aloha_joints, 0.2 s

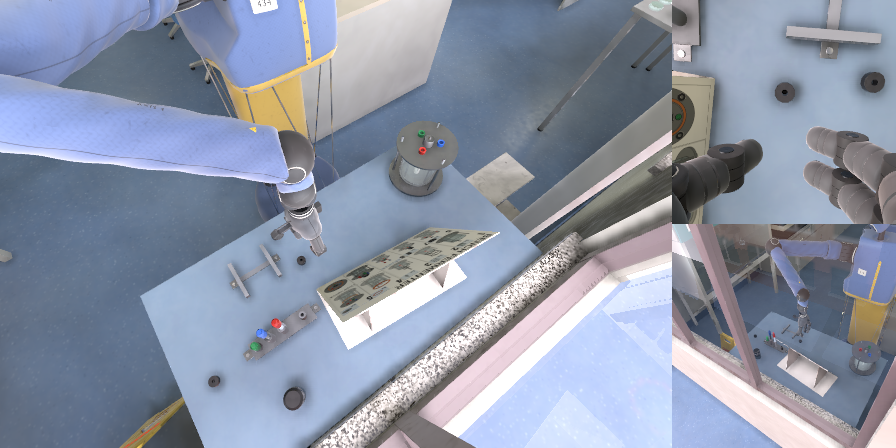R joints 112 44 -126 120 -65 4 -20, 650 -254 135, 0 1 -100, -100 -4 0, 34, tips 0 -29 176, 15 27 178, -15 27 178. Torso joints 789. Base. Camera 962 -373 922, -35 24 -90, 55 83 0
[1.957, 0.768, -2.193, 2.096, -1.128, 0.070, -0.349, 0.22, 0.000, -0.029, 0.176, 0.015, 0.027, 0.178, -0.015, 0.027, 0.178, 0.789, 0.000, 0.000, 0.000]

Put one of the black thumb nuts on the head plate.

[1.903, 0.798, -2.198, 2.071, -1.120, 0.019, -0.507, 0.22, 0.000, -0.029, 0.176, 0.015, 0.028, 0.178, -0.015, 0.027, 0.178, 0.790, 0.000, 0.000, 0.000]
